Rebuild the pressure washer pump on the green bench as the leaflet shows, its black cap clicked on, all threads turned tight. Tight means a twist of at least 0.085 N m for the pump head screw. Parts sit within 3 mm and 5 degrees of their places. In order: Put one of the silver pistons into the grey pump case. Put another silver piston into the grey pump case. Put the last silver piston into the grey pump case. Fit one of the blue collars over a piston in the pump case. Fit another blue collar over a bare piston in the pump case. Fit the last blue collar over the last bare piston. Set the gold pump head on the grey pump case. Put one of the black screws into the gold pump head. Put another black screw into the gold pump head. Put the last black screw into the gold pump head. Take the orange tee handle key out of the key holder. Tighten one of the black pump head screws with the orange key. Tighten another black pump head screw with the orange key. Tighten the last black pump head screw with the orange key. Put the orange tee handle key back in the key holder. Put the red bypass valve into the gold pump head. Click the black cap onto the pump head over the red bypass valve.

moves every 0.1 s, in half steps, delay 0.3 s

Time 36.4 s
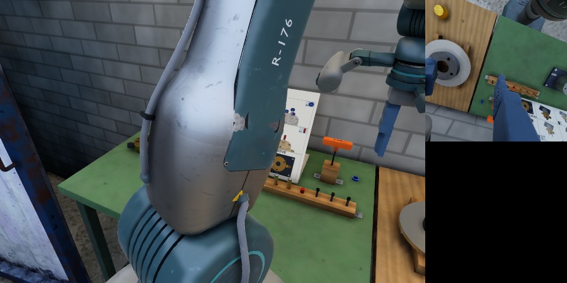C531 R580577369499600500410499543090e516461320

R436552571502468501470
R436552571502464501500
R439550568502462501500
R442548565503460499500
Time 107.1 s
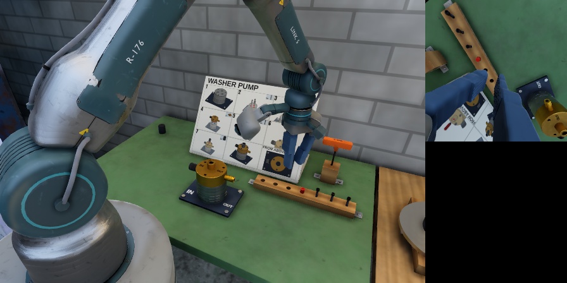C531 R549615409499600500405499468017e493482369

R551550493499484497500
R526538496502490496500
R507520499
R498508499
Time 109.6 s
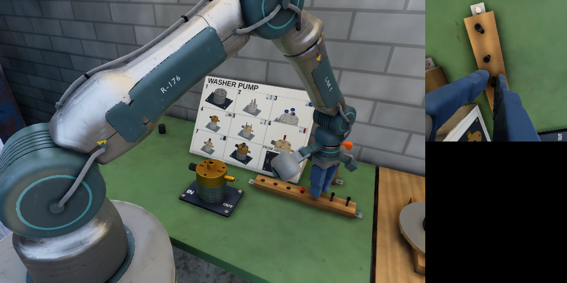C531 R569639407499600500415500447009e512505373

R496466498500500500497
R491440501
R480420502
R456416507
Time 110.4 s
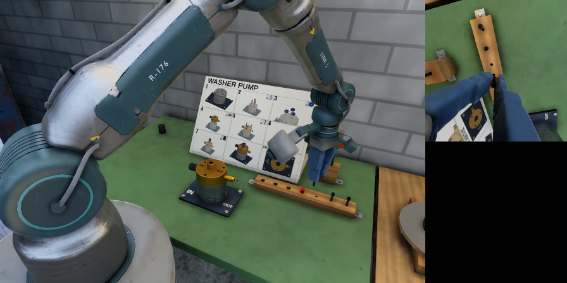C531 R564623408500600500415500447008e506495371

R386470519
R386474519
R385476521
R384476523
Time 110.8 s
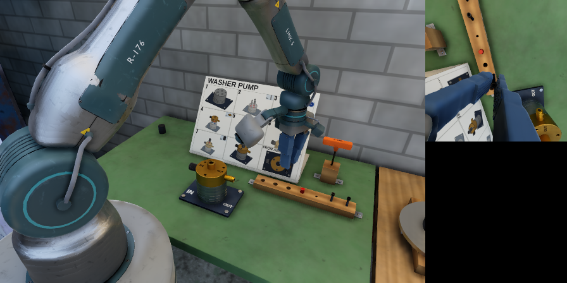C531 R542615412500600500415500447008e492482371

R384478523
R385480521
R385482521
R385484521
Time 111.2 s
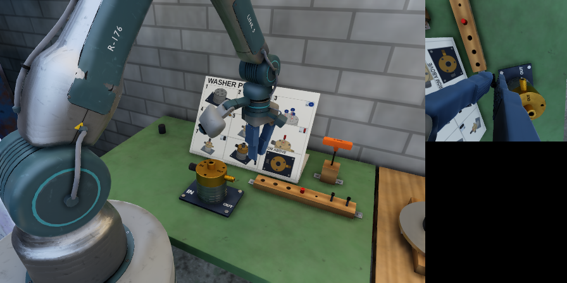C531 R520611417500600500415500447008e479474371

R389490521
R406498517
R434506512
R462508508
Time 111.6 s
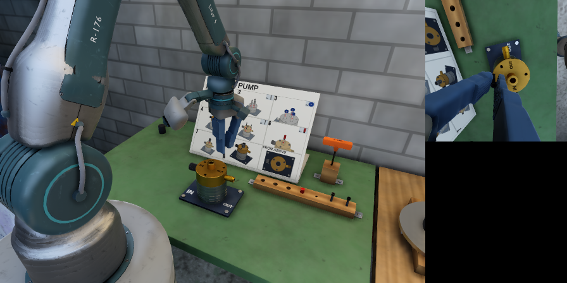C531 R497607421500600500415500447008e466469371

R483506504
R494502500
hold
hold
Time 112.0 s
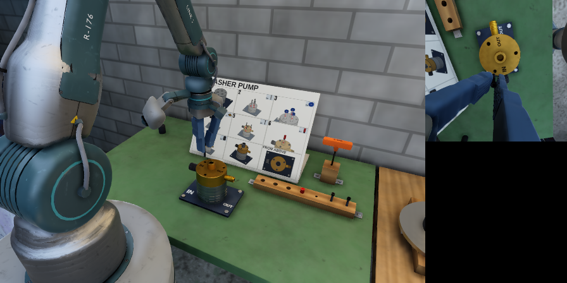C531 R485609423500600499415500447008e459468372

hold
hold
hold
R501498498
hold
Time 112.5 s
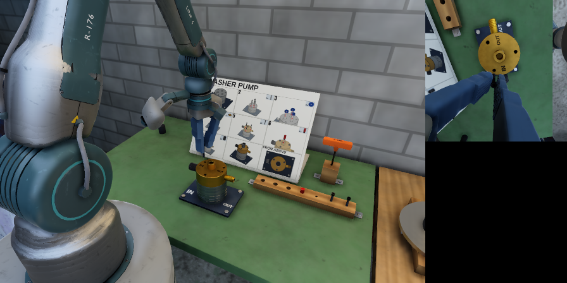C531 R485609423500600500415499447008e459468373

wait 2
R502508494499500502500
R504516491498500504500
R505518493
R502516496
R499518497500500500500
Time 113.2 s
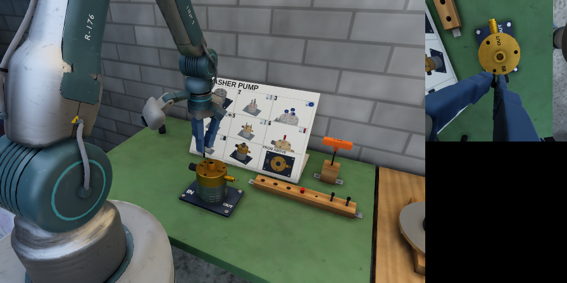C531 R486609423499600500415499447008e460468373

R499526497
R499528497
R499524497
R499516497
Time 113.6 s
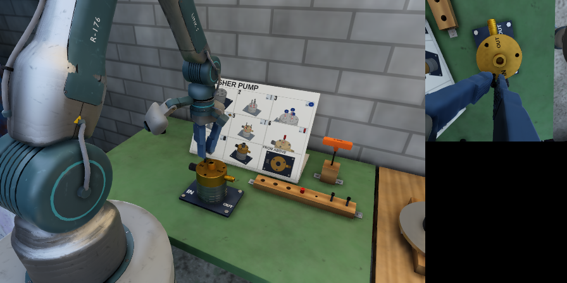C531 R486614422498600499415497447008e462470376

hold
R500500500
hold
hold
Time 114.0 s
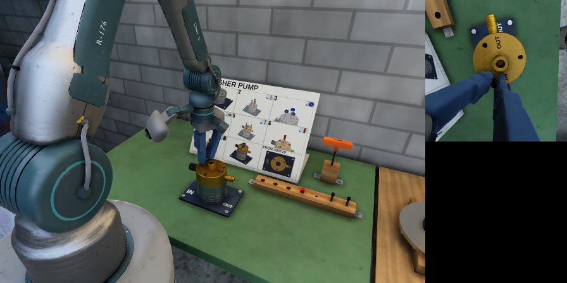C531 R486619422498600499415497447008e464473379

hold
R499498497500500500507
hold
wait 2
R500496500
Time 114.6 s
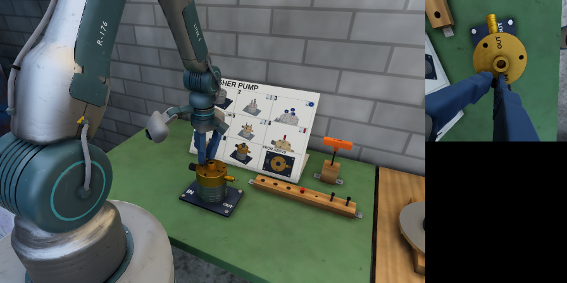C531 R486619422498600499415497447008e464473379

R498478499
R498456499
R502424496
R509408493
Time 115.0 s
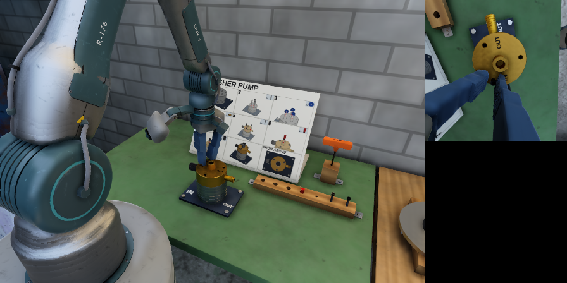C531 R486619422498600498415497447015e464473379

R535406489
R563418483
R589446479
R603474476
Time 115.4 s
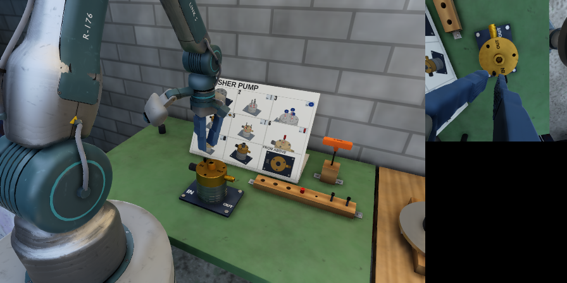C531 R487604422498600499415498447015e460467371

R609500474499500497500
R611514473
R607526471
R607532473
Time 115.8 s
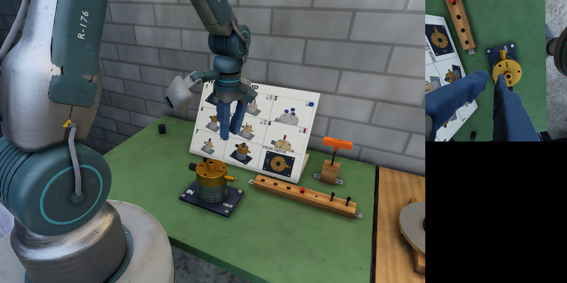C531 R505595418497600499415497447015e463465363

R606536475502500496500
R603540476
R601542475
R601546475
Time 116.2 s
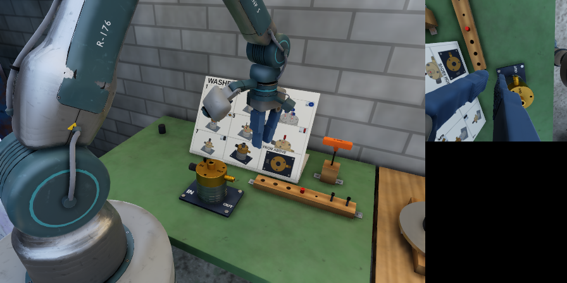C531 R527600413497600499416497447015e475470365

R601548475
R601550477
R598552478500500496500
R596554477
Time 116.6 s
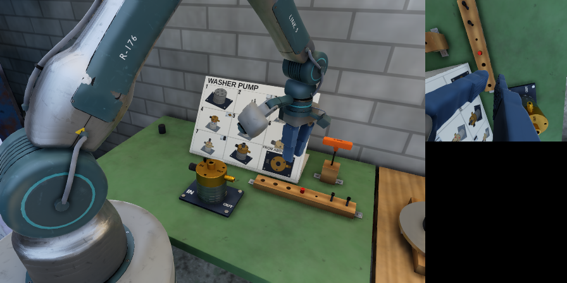C531 R548609408498600500415498447015e490479367

R587560478
R577562482
R550556489
R526542494
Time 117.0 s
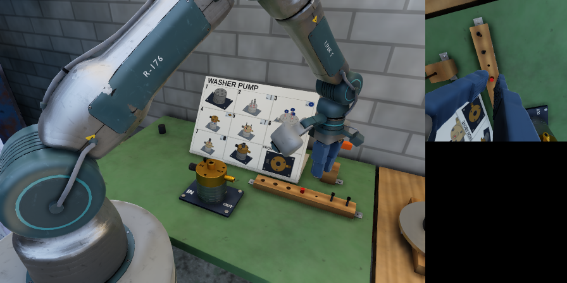C531 R568620404499600500415499447015e504491368

R508524497
hold
R498500499
hold
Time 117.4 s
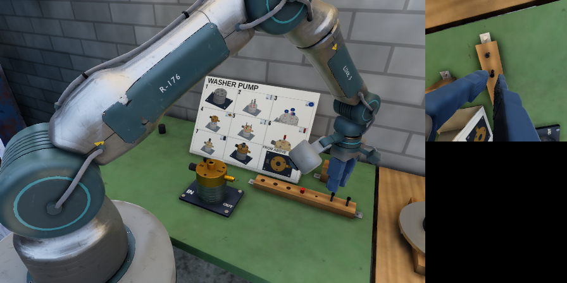C531 R578630402499600500415499447015e513502368

hold
hold
hold
R496498500
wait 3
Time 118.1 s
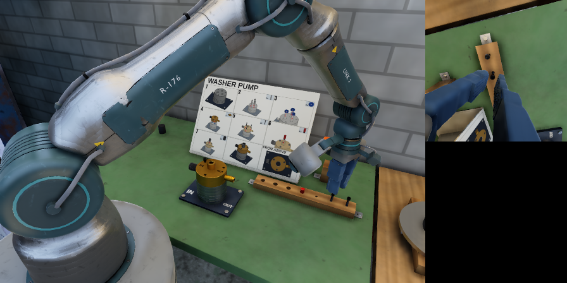C531 R578631402500600500415500447015e514503368

R498512499
R497528501
R497540501
R499534502
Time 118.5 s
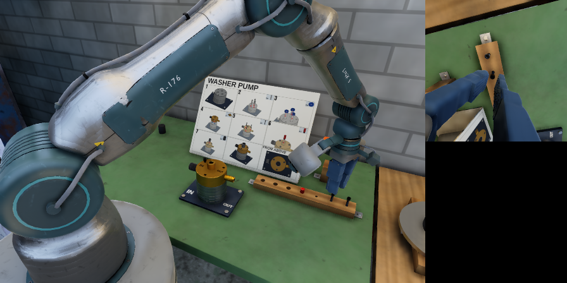C531 R578631402500600500415500447015e514503368

R500520500
R500506500
hold
R496498498500500500493
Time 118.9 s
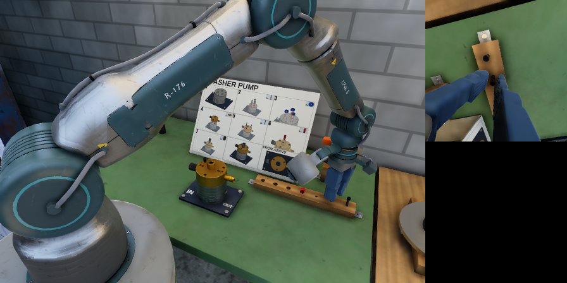C531 R578639402499600500415499447015e516508370

hold
hold
R498498499501500498497
hold
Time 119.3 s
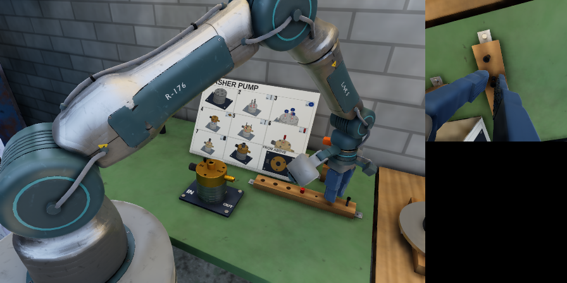C531 R578639402499600500415499447010e516509370

hold
R498494499
R498478499
R496456498
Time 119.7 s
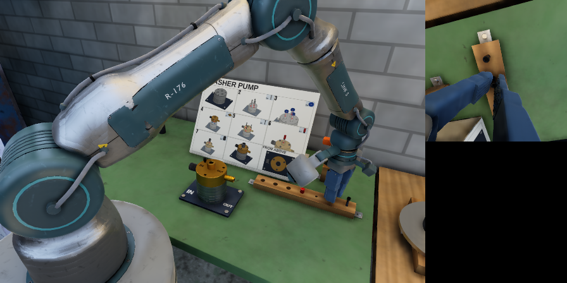C531 R578639402500600500415500447008e516509370

R487430499500502500500
R474418500500506500500
R446422504500512500500
R417438506499516502500
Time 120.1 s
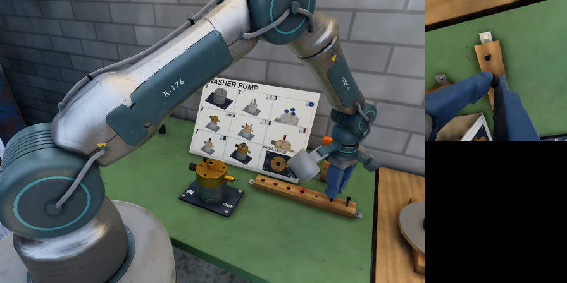C531 R578634402500600500415500447008e515506369

R397452507499520502500
R393460507500524500500
R389468506502526501500
R388472507501530503500
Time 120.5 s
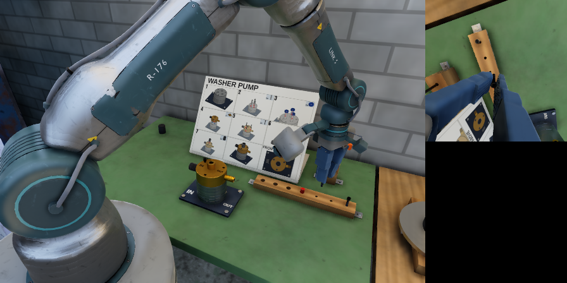C531 R566620403500600500411500454008e506493367

R388474507501532503500
R390476510499534502500
R388478507499534502500
R388480507501534503500
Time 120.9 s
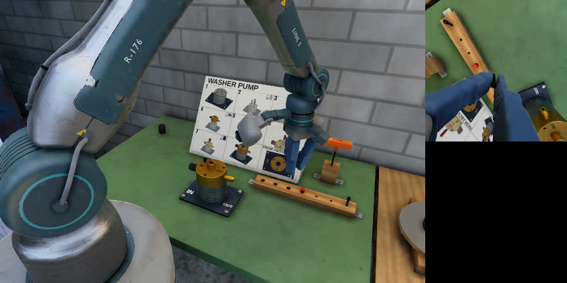C531 R545614405500600500404500472008e493481367

R387482507501532503500
R387482507501530503500
R386484509499528502500
R388486509500524500500
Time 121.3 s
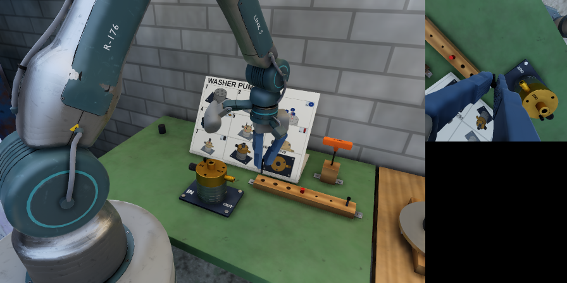C531 R523610406500600500400500496008e480472366

R392490509502520501500
R400494506501516503500
R424502505501512503500
R453508504
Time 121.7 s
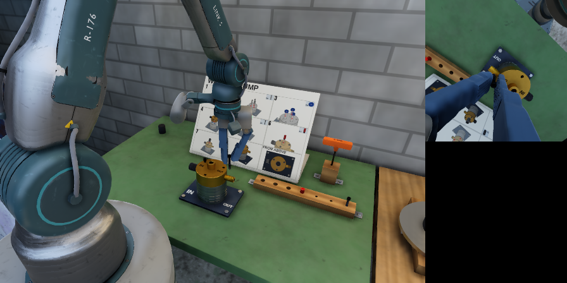C531 R501608408501600500401501514008e467466364

R478510501501502503500
R489504500
hold
hold
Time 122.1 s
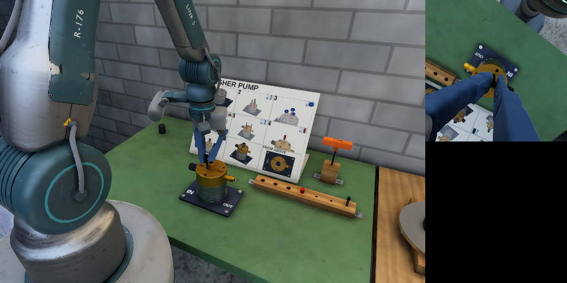C531 R487609409501600500402501522008e460464364

hold
hold
hold
hold
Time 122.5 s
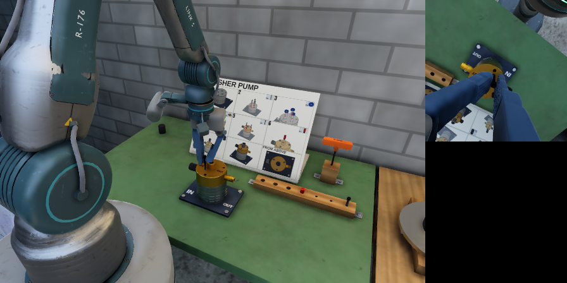C531 R487609409500600500402500522008e459464365

R502498496
hold
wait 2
R498508495499500502500
R495516491
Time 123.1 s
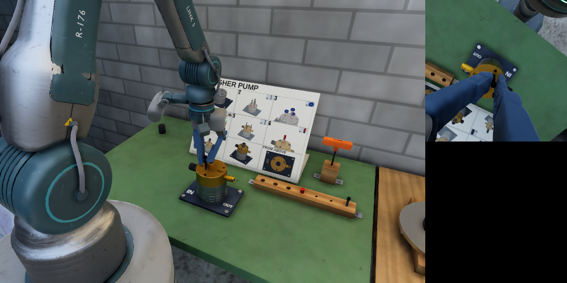C531 R487609409499600500402499522008e460464365

R497518492
R497516497
R499520497
R499526497
R498526499
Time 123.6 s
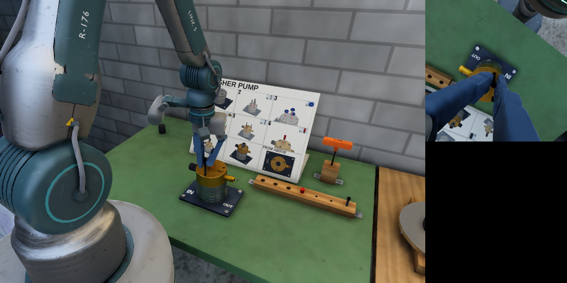C531 R487612408499600500402499522008e461465366

R498524499
R498516499502500501500
R499508497
hold
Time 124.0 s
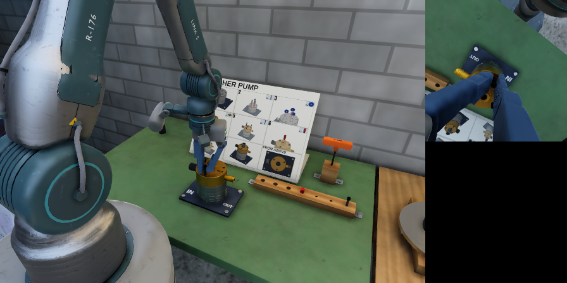C531 R487617408498600500402499522008e464468370

hold
R500500500500500500507
hold
hold
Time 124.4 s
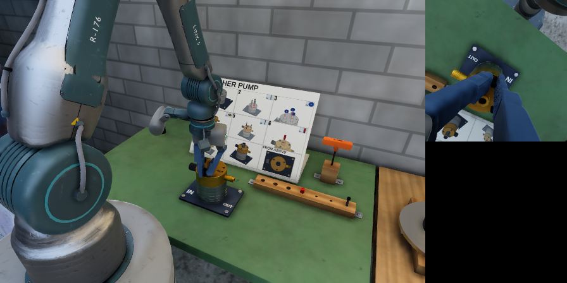C531 R487619408498600500402498522008e465469372

hold
R500496500
R498480499
R500458500
